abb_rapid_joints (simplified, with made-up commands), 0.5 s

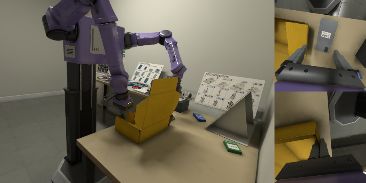R joints 118 -1 19 112 -19 -4 -55, 399 -78 793, 2 26 -97, -100 10 0, 7. L joints 108 41 40 97 -48 -50 42, 499 197 846, -2 -26 -97, 8 96 -26, 90. Torso joints 783. Base. Camera 829 -576 1106, -58 78 -25, 79 61 9
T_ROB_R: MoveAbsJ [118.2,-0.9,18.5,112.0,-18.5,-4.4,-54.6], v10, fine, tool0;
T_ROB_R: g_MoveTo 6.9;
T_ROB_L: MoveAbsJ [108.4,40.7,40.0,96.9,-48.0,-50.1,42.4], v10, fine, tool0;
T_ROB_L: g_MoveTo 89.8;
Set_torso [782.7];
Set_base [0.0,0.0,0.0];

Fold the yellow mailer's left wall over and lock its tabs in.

T_ROB_R: MoveAbsJ [118.4,9.8,14.2,114.0,-23.3,-5.8,-60.1], v150, fine, tool0;
T_ROB_R: g_MoveTo 0.1;
T_ROB_L: MoveAbsJ [89.2,42.6,57.9,89.7,-31.8,-45.8,21.3], v200, fine, tool0;
Set_torso [784.1];
